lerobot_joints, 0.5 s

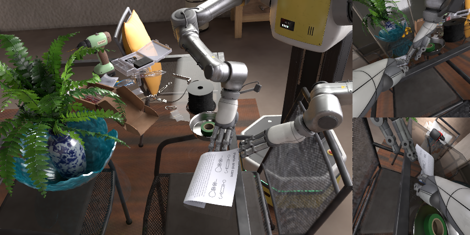R joints 76 28 -75 84 -120 68 -125, 598 65 743, -19 -7 -98, 92 34 -20, 40, tips 30 104 101, 29 155 104, 5 166 110, -19 157 105. L joints 57 72 -68 114 89 -40 10, 589 239 781, -18 -18 -97, -71 70 0, 38, tips 30 -105 101, 28 -153 108, 5 -165 110, -19 -156 105. Torso joints 592. Camera 1313 649 1554, -50 -61 -61, -73 67 -8
{"right_j1.pos": 75.6, "right_j2.pos": 27.6, "right_j3.pos": -74.9, "right_j4.pos": 83.8, "right_j5.pos": -120.4, "right_j6.pos": 68.1, "right_j7.pos": -125.1, "right_grip.pos": 38, "right_thumb_x.pos": 30.4, "right_thumb_y.pos": 104.4, "right_thumb_z.pos": 100.8, "right_index_x.pos": 29.0, "right_index_y.pos": 154.7, "right_index_z.pos": 104.1, "right_middle_x.pos": 4.9, "right_middle_y.pos": 165.6, "right_middle_z.pos": 109.9, "right_ring_x.pos": -19.0, "right_ring_y.pos": 156.6, "right_ring_z.pos": 105.0, "left_j1.pos": 56.7, "left_j2.pos": 72.4, "left_j3.pos": -68.0, "left_j4.pos": 114.2, "left_j5.pos": 89.4, "left_j6.pos": -39.7, "left_j7.pos": 9.7, "left_grip.pos": 37, "left_thumb_x.pos": 30.4, "left_thumb_y.pos": -104.6, "left_thumb_z.pos": 101.2, "left_index_x.pos": 28.3, "left_index_y.pos": -152.5, "left_index_z.pos": 107.9, "left_middle_x.pos": 4.7, "left_middle_y.pos": -165.5, "left_middle_z.pos": 110.3, "left_ring_x.pos": -19.0, "left_ring_y.pos": -156.2, "left_ring_z.pos": 105.4, "t1.pos": 592.1}

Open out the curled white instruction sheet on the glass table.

{"right_j1.pos": 74.4, "right_j2.pos": 26.4, "right_j3.pos": -74.5, "right_j4.pos": 81.1, "right_j5.pos": -121.4, "right_j6.pos": 66.7, "right_j7.pos": -127.1, "right_grip.pos": 38, "right_thumb_x.pos": 30.0, "right_thumb_y.pos": 104.3, "right_thumb_z.pos": 100.8, "right_index_x.pos": 29.1, "right_index_y.pos": 154.7, "right_index_z.pos": 104.1, "right_middle_x.pos": 5.0, "right_middle_y.pos": 165.2, "right_middle_z.pos": 110.1, "right_ring_x.pos": -19.1, "right_ring_y.pos": 156.7, "right_ring_z.pos": 104.9, "left_j1.pos": 57.7, "left_j2.pos": 71.8, "left_j3.pos": -69.7, "left_j4.pos": 114.0, "left_j5.pos": 88.2, "left_j6.pos": -38.9, "left_j7.pos": 10.7, "left_grip.pos": 37, "left_thumb_x.pos": 30.1, "left_thumb_y.pos": -104.6, "left_thumb_z.pos": 101.3, "left_index_x.pos": 28.7, "left_index_y.pos": -155.6, "left_index_z.pos": 104.0, "left_middle_x.pos": 4.8, "left_middle_y.pos": -165.4, "left_middle_z.pos": 109.6, "left_ring_x.pos": -19.0, "left_ring_y.pos": -156.2, "left_ring_z.pos": 105.3, "t1.pos": 591.9}
